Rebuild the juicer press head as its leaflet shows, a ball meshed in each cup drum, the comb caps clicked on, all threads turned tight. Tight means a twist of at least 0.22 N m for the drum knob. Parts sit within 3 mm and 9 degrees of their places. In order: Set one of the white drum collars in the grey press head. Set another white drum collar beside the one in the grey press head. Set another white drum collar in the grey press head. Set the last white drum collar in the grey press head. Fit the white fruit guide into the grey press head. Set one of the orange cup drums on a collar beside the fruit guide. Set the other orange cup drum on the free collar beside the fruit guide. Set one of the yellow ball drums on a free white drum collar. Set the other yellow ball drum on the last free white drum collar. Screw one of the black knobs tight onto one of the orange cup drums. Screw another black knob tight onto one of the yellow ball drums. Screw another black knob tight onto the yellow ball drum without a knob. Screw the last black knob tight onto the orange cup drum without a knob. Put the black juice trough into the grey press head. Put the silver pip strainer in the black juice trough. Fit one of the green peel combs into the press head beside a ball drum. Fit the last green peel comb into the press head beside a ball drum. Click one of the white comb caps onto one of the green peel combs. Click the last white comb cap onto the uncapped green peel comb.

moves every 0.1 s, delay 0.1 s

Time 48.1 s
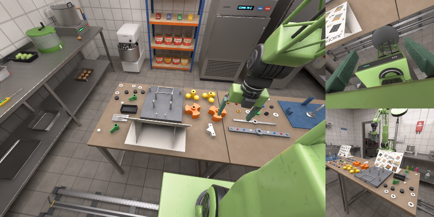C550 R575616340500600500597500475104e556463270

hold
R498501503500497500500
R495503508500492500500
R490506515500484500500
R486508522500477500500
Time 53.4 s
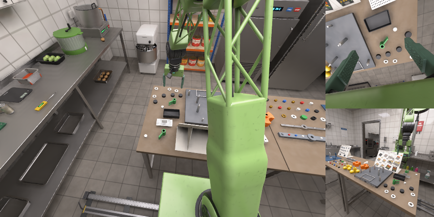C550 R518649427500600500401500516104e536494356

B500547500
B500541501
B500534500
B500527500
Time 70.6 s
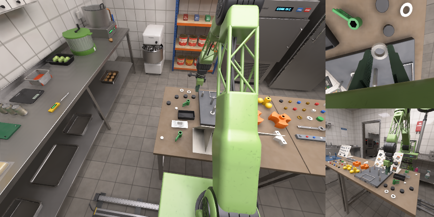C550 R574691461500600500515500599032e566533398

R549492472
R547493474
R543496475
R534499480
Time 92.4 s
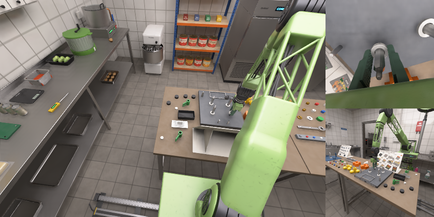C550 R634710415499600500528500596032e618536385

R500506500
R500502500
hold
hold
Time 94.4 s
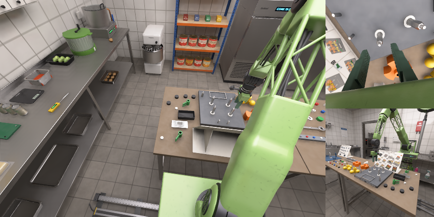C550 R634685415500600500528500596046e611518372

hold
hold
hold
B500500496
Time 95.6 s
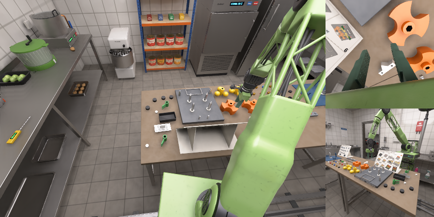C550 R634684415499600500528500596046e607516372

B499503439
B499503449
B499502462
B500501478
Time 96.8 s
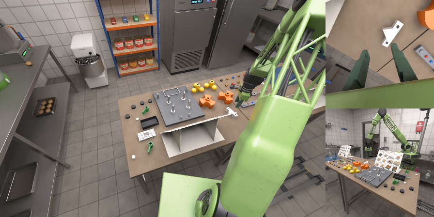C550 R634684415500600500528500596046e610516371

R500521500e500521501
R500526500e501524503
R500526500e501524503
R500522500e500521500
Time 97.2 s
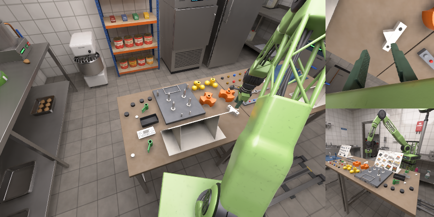C550 R634685415500600500528500596046e611517371

R500519500e500520499
R500519500e500520499
R500520500e500520499
R500520500e500520499
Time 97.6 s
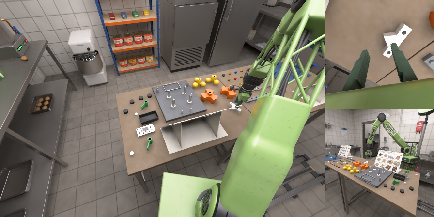C550 R634685415500600500528500596046e611516371

R500517500e499518498
R500511500e498513496
hold
hold
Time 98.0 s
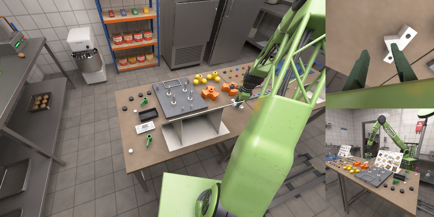C550 R634683415500600500528500596046e610516371

hold
hold
hold
R501499501500505500524
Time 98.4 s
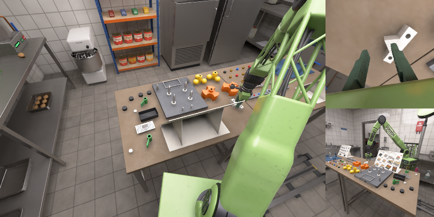C550 R634683415500600500528500596046e610516370

R502498503500510500500
R504497505500517500500
R506495507500523500500
R507494508500528500500
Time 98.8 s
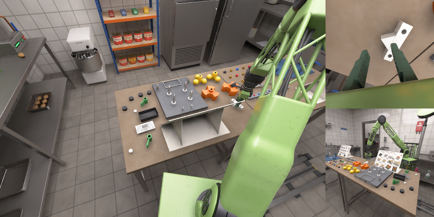C550 R635682417500600500546500589046e610516370

R507493509500531500500
R506494508500529500500
R506495507500525500500
R504496506500518500500
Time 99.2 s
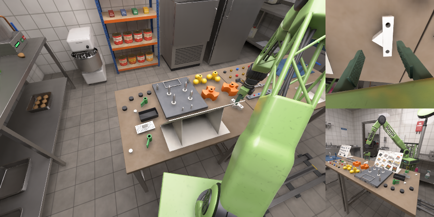C550 R638679420500600500579500562070e611516370

R503498504500512500500
R501499502500506500500
hold
hold
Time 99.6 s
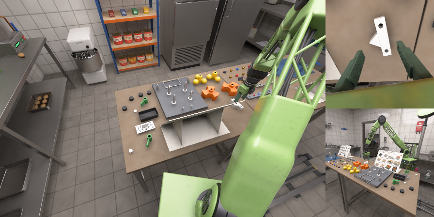C550 R639678422500600499587500549070e611516370

hold
hold
hold
R499500500
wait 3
R500506500
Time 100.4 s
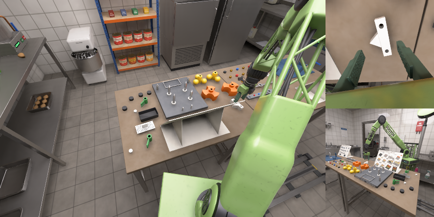C550 R638678422500600499587500549070e611516370

R499513501
R498521502500501500500
R498524501
R499522501
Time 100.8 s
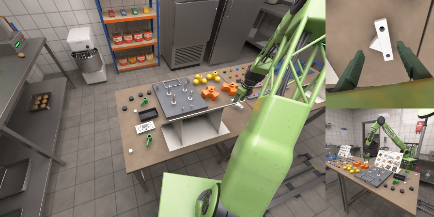C550 R638683422500600499587500549070e612519373

R500519500
R500515500
R500513499
R500508500
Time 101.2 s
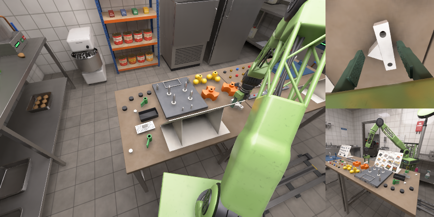C550 R638693422500600499588500548070e614525377

hold
hold
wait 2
R500500500500500500460
R500500500500500500460
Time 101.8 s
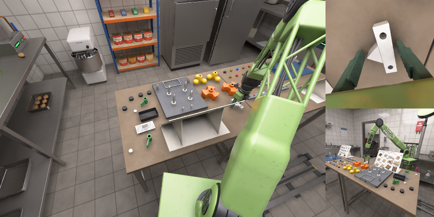C550 R638694422500600500588500548070e615526378

R500500500500500500460
R500500500500500500460
R500500500500500500490
R500500500500500500490
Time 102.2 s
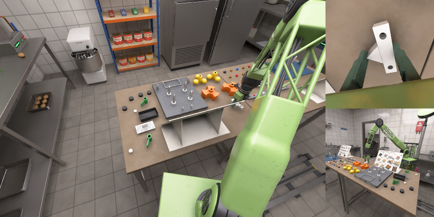C550 R638694422500600500588500548051e615526378

R500496500500500500490
R500488500
R499477500500501500500
R496466499500502500500
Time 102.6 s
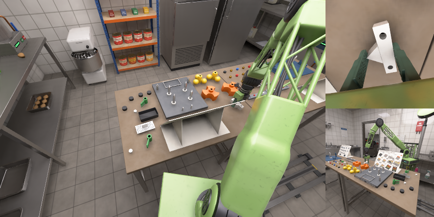C550 R638692422500600499588500548051e614525377

R488460499500506500500
R478457498500512500500
R468461497500517500500
R460468495500521500500
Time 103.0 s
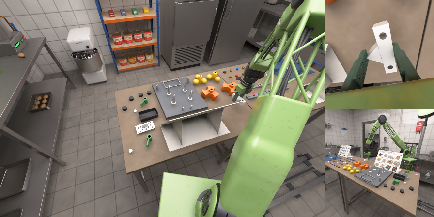C550 R633676422500600500592500539051e607513369

R454476495500524500500
R451483495500526500500
R449488495500527500500
R448493495500527501500
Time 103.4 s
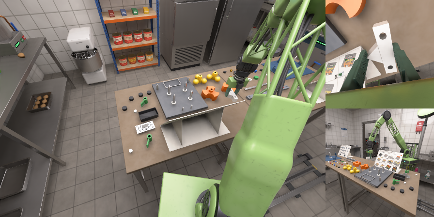C550 R614665420501600500600499506051e592503363

R448497495500528501500
R448500495500528500500
R447502494500528500500
R447504494500528501500
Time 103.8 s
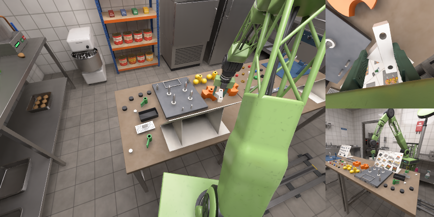C550 R592663418501600500594499465051e578499362

R448506495500528501500
R449508495500527501500
R449510495500527500500
R449512495500527500500
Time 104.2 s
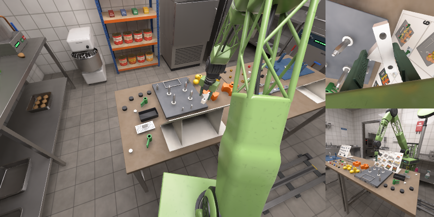C550 R569666415500600500572500431051e564499364

R452514495500526501500
R458515495500523501500
R468514497500517500500
R479513498500511500500
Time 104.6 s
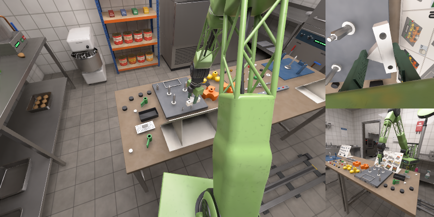C550 R551671413500600500545500411051e550501368

R490509499500506501500
hold
hold
hold
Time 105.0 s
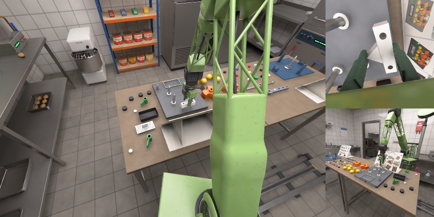C550 R543675413500600500531500405051e546504371

R500506499
R500512499
R501514500
R501513500
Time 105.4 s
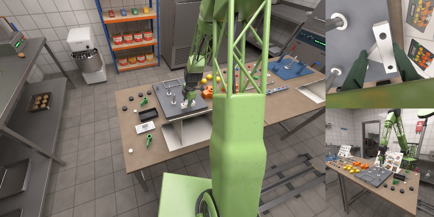C550 R543678412500600500532500405051e546506373

R500514500
R500514500
R500513500
R500512500
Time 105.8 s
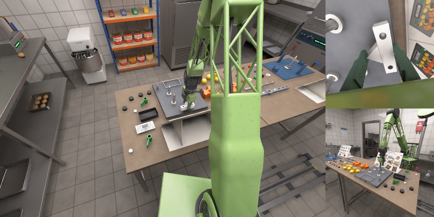C550 R543684412500600500532500405051e546510378

R500507500
hold
hold
hold
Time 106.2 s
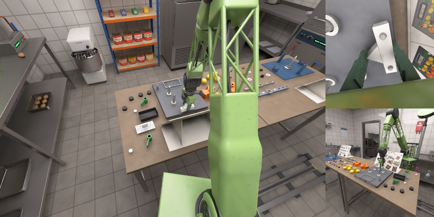C550 R543687412500600500532500405051e546513381

R500501500500500499515
hold
R499500500500500500500
R500499500
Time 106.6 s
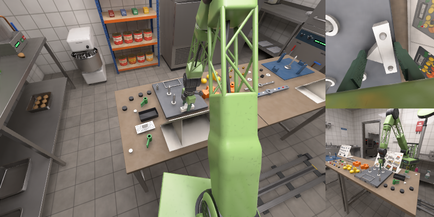C550 R543687412501600500532500405064e545513381

R500498500
R500493500
R500483500
R502471501
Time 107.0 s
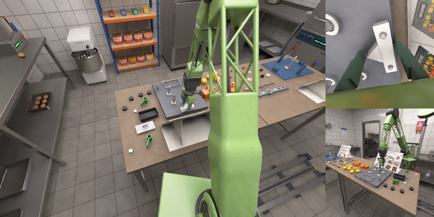C550 R543686412500600500532500405066e545512379

R505462503
R516460508500498500500
R528463515500497500500
R537472521500496500500
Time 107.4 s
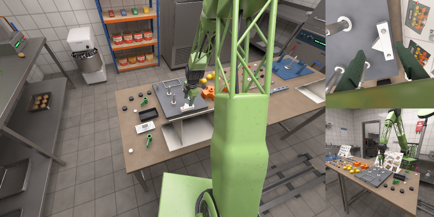C550 R546671414500600500533500405066e549502369

R542480523499495500500
R546488525499495500500
R547493526500495500500
R547497526501495499500
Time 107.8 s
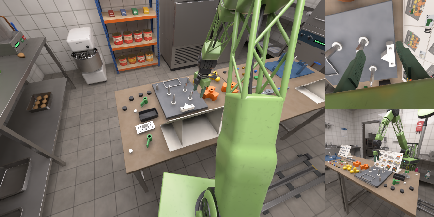C550 R564662423500600499539499408066e560499365

R547499526501495499500
R547501526500495500500
R547503526500495500500
R547504527500495499500
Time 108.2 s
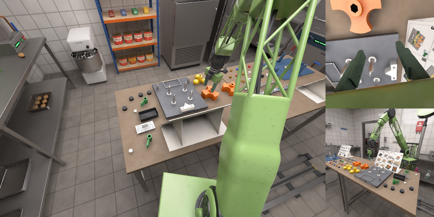C550 R584661435500600500546500411066e572503369

R547505526500495499500
R547507526500495500500
R547507525501495500500
R547508526501495500500
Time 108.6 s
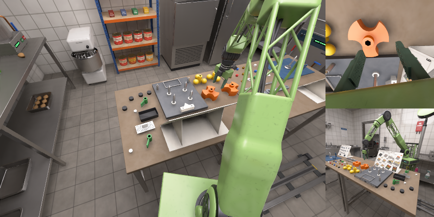C550 R604663446500600499552499415066e585511375

R546509525500495499500
R546510526500495499500
R545510525501495500500
R542509523501496500500
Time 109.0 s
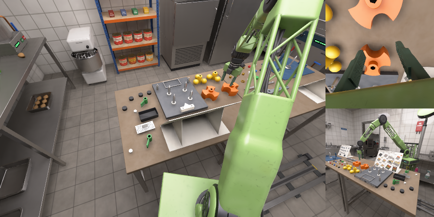C550 R624667457500600499559499419066e597521381

R537508520501496499500
R527507515500497499500
R517505510
R508502505500499500500
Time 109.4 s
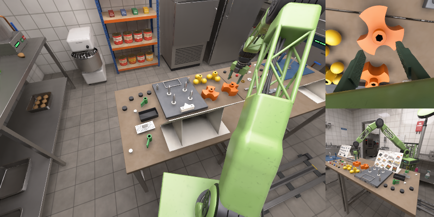C550 R640670465500600500563499423066e606530386

hold
hold
hold
R500509500501501500484
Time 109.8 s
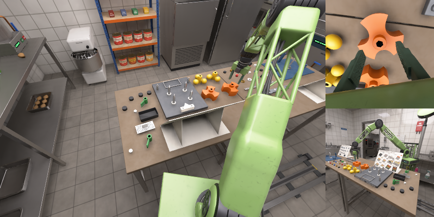C550 R642671466500600499564499423066e607532386

R500517500
R499524500
R499524500
R500521500
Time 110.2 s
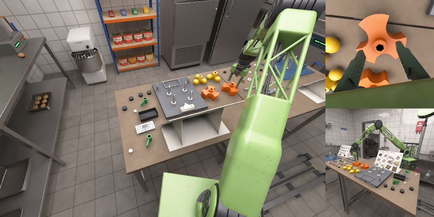C550 R642677466500600500563500423066e608535388

R500516500
R500510499
hold
hold
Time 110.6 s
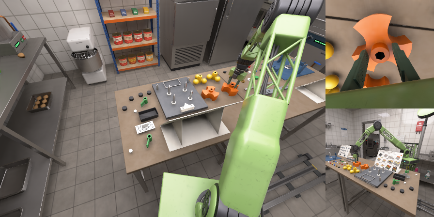C550 R642684466500600500563500423050e609539391

hold
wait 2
R500500500500500500460
R500500500500500500460
R500500500500500500460
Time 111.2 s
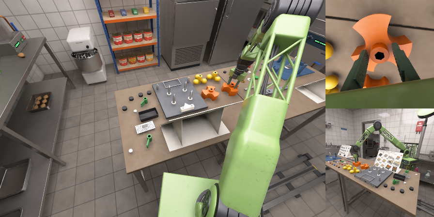C550 R642684466500600500563500423049e609539391

R500500500500500500462
hold
hold
R500495500
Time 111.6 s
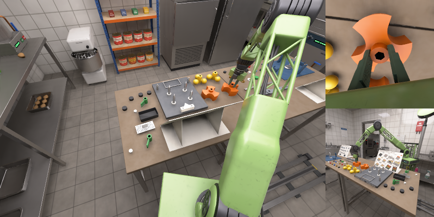C550 R642684466500600500563500423033e609539391

R500488500
R495478498
R486470495
R474468492500499500500
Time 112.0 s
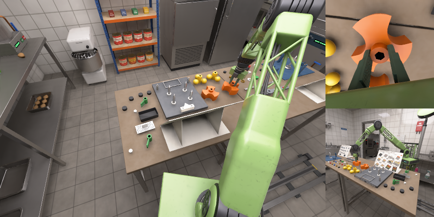C550 R641680466500600500563500423033e608536389

R463470488500498500500
R456475485499497500500
R454477483
R453480483500498500500
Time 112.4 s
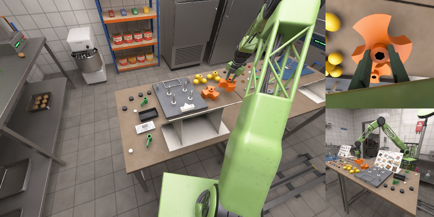C550 R627667461500600500565500424033e598523383

R453482483500497500500
R452484483
R452485483499498501500
R451486483500497501500
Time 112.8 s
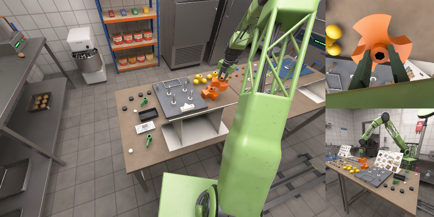C550 R606660454501600500568500427033e585513377

R451487483500497500500
R451488483500497500500
R451489483
R451490482499498500500
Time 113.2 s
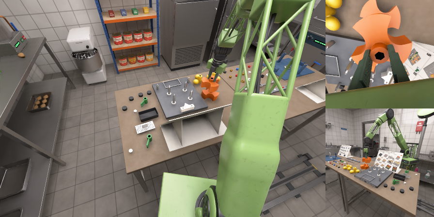C550 R585654447501600500571500430033e572505370

R451491482499497500500
R453492484500497501500
R458495485500498501500
R466498488500498500500
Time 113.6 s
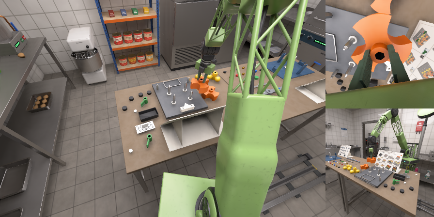C550 R565651439500600500573500432033e560499365

R477501492
R488502496
R495501498
hold
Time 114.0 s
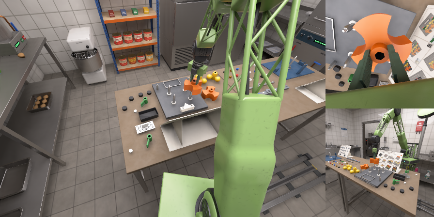C550 R554651435501600500575500433033e553497363

hold
hold
R501504501
R501509500
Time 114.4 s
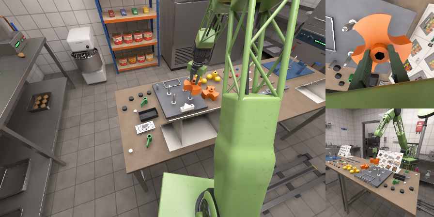C550 R554651435500600500575500433033e553497363

R501512500
R500510500
R500508500
R500508500
